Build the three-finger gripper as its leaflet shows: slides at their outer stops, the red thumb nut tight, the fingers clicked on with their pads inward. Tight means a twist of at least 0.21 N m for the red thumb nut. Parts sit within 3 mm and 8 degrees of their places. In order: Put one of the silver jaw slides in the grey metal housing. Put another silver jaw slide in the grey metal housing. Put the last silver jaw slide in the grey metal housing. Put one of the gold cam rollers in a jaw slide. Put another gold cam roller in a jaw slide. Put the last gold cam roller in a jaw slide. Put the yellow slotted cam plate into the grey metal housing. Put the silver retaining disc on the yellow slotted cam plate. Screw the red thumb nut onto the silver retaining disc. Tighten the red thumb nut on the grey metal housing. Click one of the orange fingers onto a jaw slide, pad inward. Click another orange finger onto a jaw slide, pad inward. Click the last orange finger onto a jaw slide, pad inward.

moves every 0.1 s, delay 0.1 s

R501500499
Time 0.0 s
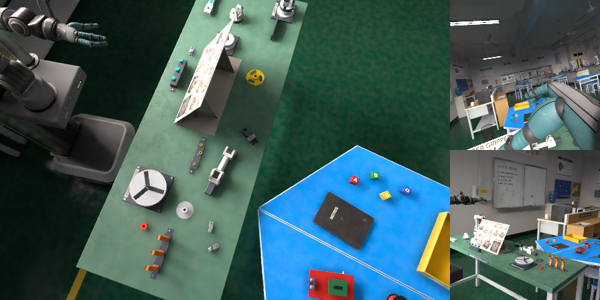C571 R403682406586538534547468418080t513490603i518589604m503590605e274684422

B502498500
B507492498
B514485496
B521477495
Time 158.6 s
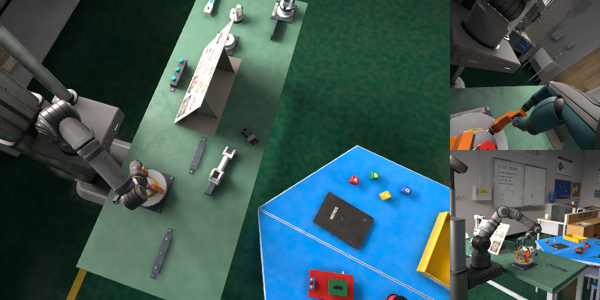C571 R418768320497599515478485596001t513530605i513550606m506537555e379693340

R500504500t501516494i503484494
R500507501t502522491i504479490m500500499e505502502
R500508501
R500509500
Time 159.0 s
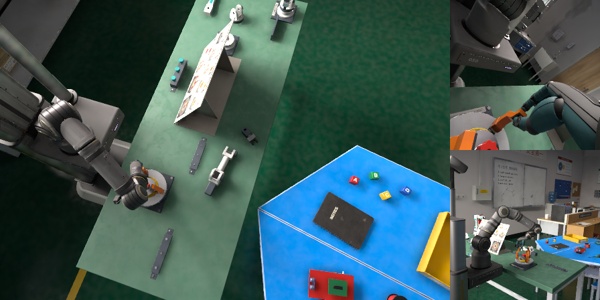C571 R418769320497599515478485596000t513530604i514549605m506537554e380694340

R500510500m500501499
R500510500
R501508501
R500505501
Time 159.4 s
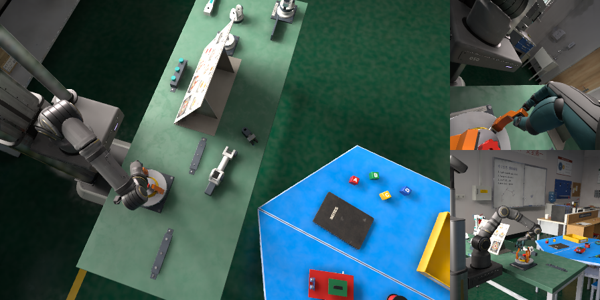C571 R418770320497599514478485596000t513531604i513549605m506538553e381694340

R500501502
R500499502
R500497502
hold
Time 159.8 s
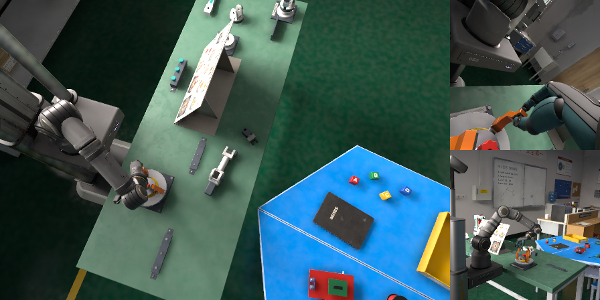C571 R418769320497599514478485596000t513531604i513549605m506538553e380694340

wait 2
R500500501t501512496i502490496
R500501501t500501500i500500501
Rt500499500i500501500
Rt500499500i499502500
R500499501t500498499i500502499
R500496500t500498500i500503500
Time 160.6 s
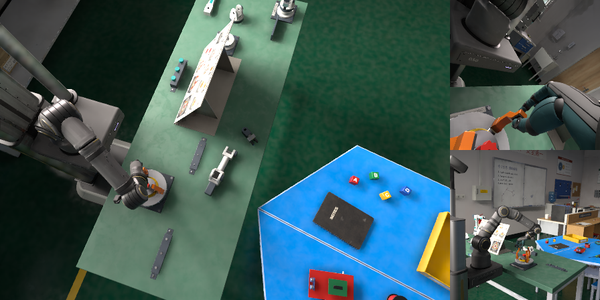C571 R418769320497599514478485596004t513527605i513551605m506538553e380694340

R500491500t500490499i500509500m500499503
R500485500t500488499i499510500
R500478500t500491499i499507500m500498506
R498470500t500496500m500499506
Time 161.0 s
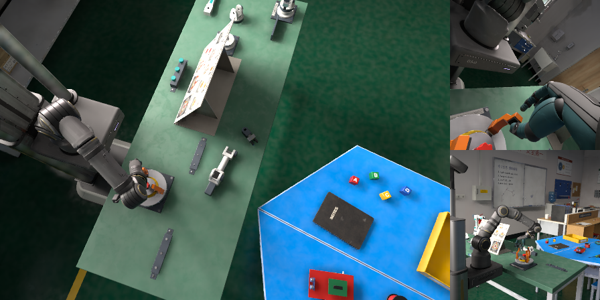C571 R418766320497599515478485596017t513518604i513559605m506537556e379693341

R490462505i500501500m499500505
R479457510m499500503
R471454515t500501500m500500502
R470456515
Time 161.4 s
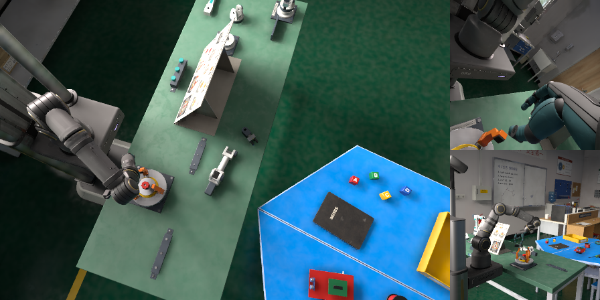C571 R414753322498599514478486596020t512516604i513561605m505536561e373688343

R479470511
R489485505
hold
hold
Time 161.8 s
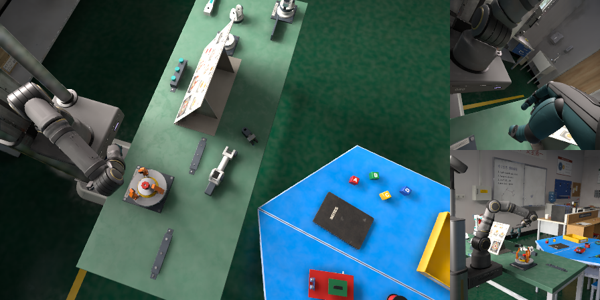C571 R407743326498599514478486596019t512517604i513561605m506536562e363683348

hold
hold
hold
hold
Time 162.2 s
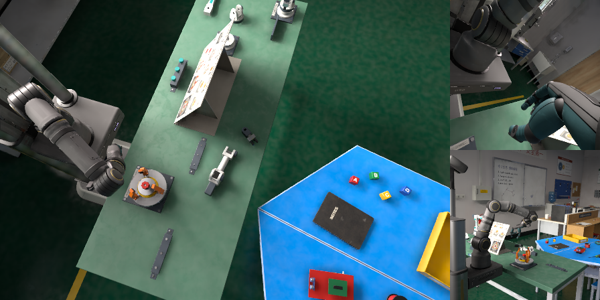C571 R407743326497599515478485596019t512517604i513561605m506536562e363683348

hold
hold
hold
hold
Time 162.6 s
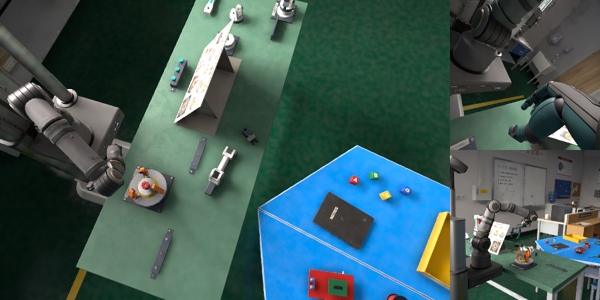C571 R407743326497599515478485596019t512517604i513561605m506536562e363683348

done
